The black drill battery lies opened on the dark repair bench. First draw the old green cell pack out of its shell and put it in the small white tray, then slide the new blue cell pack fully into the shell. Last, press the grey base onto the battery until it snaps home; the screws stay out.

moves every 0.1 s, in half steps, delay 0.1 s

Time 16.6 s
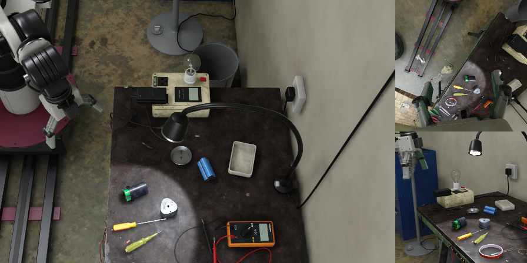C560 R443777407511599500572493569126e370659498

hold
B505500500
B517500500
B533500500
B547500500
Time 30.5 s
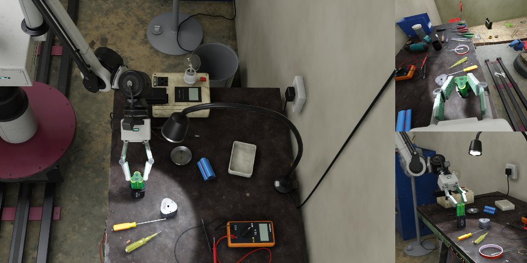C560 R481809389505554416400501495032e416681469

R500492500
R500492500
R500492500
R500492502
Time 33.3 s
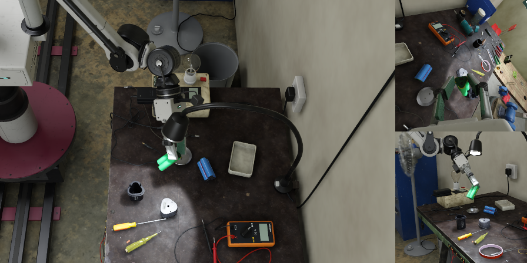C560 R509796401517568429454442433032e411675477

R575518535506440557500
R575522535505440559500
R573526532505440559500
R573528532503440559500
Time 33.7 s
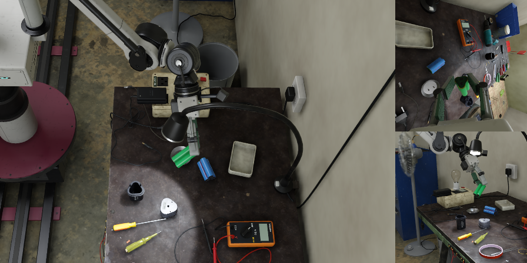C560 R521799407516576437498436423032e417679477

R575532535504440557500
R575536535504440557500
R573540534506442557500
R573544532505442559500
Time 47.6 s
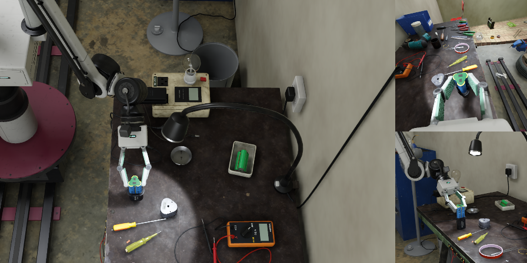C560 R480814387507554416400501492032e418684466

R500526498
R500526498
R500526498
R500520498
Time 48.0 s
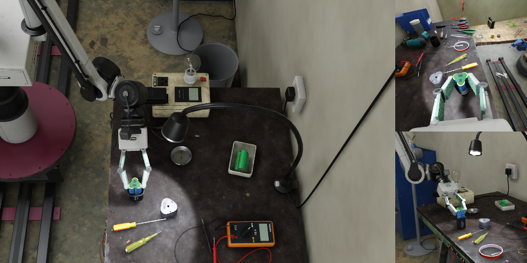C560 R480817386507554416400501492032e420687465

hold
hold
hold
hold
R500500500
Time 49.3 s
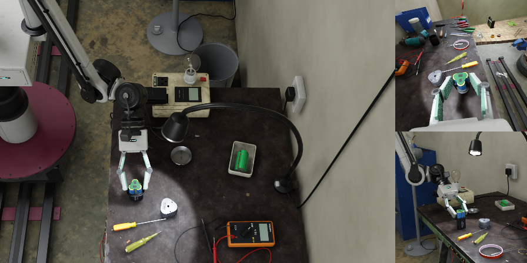C560 R480819386507554416400501492043e421689464

hold
R500482500
R500466500
R500454500
R500454500502498502500
R500466500
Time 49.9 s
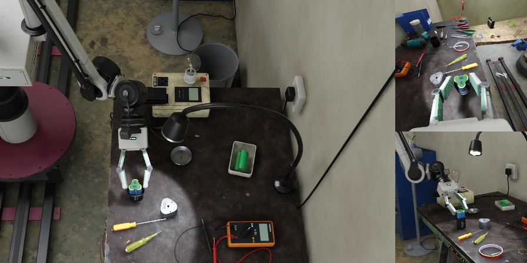C560 R480815386507554416400501492043e419686465

hold
hold
R500498500500500500460
R500500500500500500460
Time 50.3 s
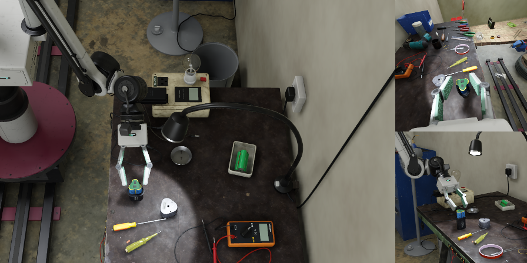C560 R480811386507555417400500492043e416682467

R500500500500500500460
hold
hold
hold
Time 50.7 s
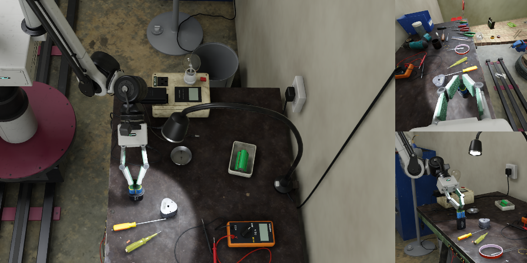C560 R480811386507555417400500492002e416682467

hold
hold
R500508500
R500514500
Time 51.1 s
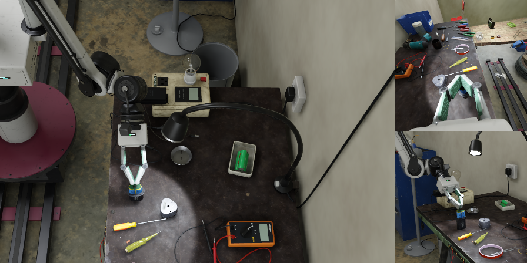C560 R480811386507555417400500492000e416682467

R500520500
R500522498
R500524498
R500524498
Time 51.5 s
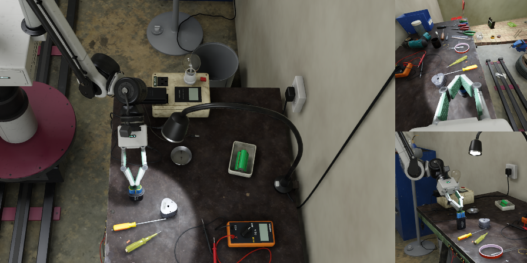C560 R480813387507555417400500492000e417684466

R500522498
R500518496
hold
hold
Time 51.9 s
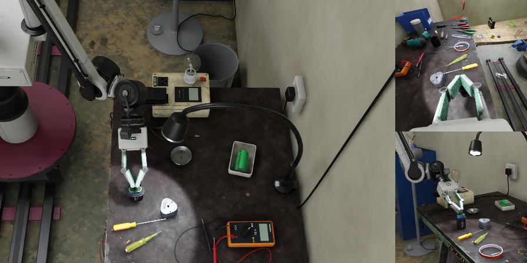C560 R480816386507554416400500492000e419686465

hold
R500498498502500500540
R504484498502502500540
R521470494506506501540
R544462487512510499540
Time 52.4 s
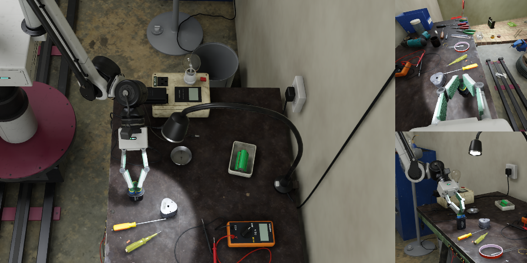C560 R480815386507555417400500492019e419686465

R577474475518518500536
R600496467524524499500
R605522466524524499500
R594540471522522499500
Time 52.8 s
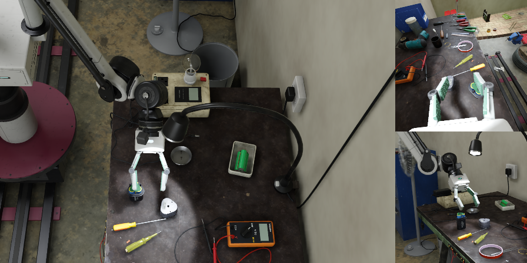C560 R492812382499563422400500502062e419685466

R571542478518516500500
R550538484512510499500
R527524491506506499500
R513512495
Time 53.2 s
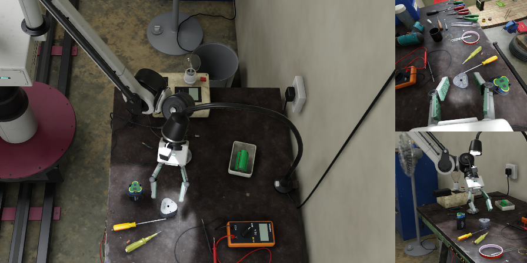C560 R503818379492570429401500511062e426695462

hold
hold
hold
R498514496
R499526494
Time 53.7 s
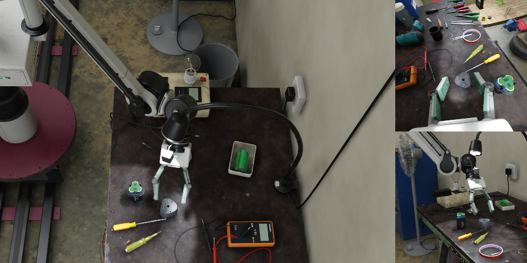C560 R504819379492570430401500512062e427696462

R499536492502500500500
R499538492
R499536494
R500534496
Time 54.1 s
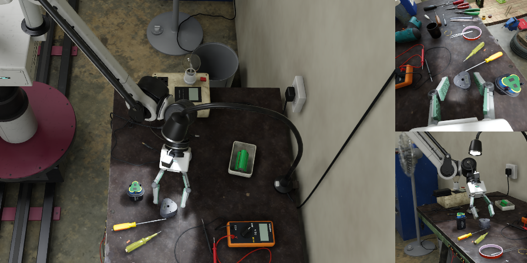C560 R504824377492571430401500512062e428699460

R500530498
R500526500
R500518500
hold
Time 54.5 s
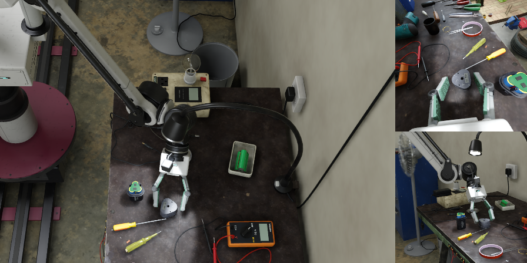C560 R504829377492571430401500512062e430703459

hold
R500502502500500500473
hold
R500500500
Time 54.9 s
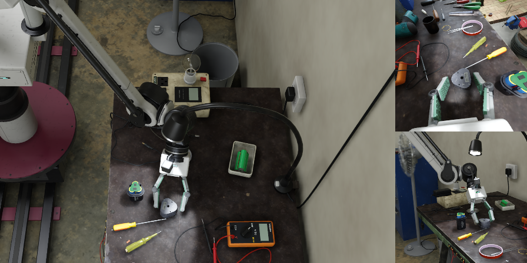C560 R504830377492571430401500512056e431704459

hold
hold
hold
hold
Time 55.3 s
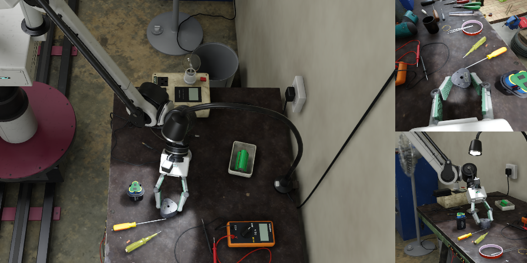C560 R504830377492571430401500512046e431704459

hold
R500480500
R498462502500496500500
R492444503500482500500
R483438504500464500500
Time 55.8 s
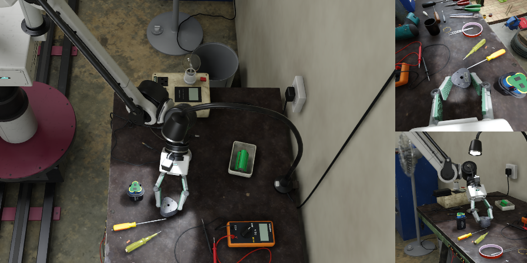C560 R504827377492571430401500511046e430702459

R473438507500444500500
R465442510498430500500
R460448514498420498500
R458454513498416498500
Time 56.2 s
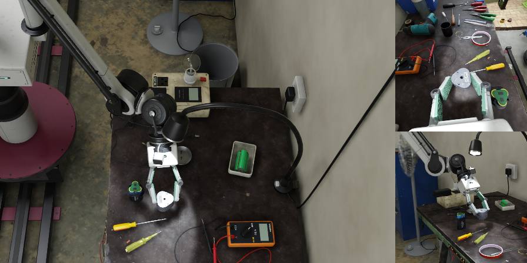C560 R500817378513571431402499481046e421690461

R458458515500416498500
R458464515500414500500
R458468515500416500500
R458472513500416500500
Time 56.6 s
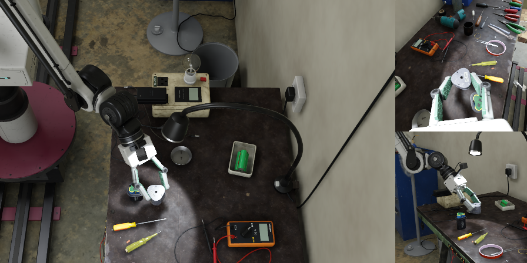C560 R493811381542571444421500439046e406678459

R458476513500416498500
R458480515500414498500
R458484517500414498500
R458486517500414498500
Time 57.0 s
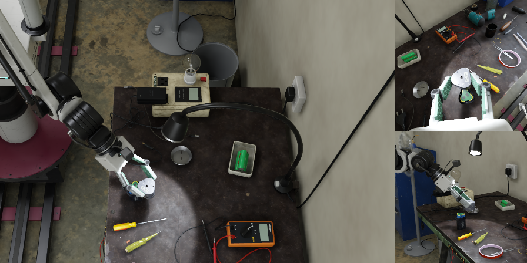C560 R486808383562572469455500411046e395673455

R460490518500420498500
R464496516500428498500
R472508513500444498500
R481518508500462498500
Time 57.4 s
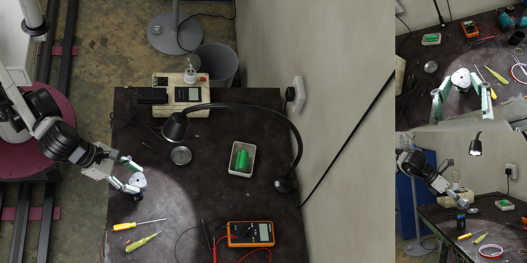C560 R481806385570571494491499400046e388673448

R489518505500478500500
hold
R498506502
hold
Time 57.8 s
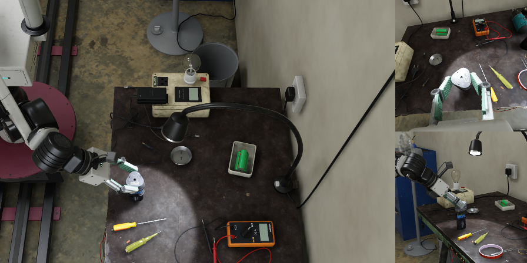C560 R478809386570571506509499400046e388675444

hold
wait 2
R500504500502500500500
R500508500
R500512498
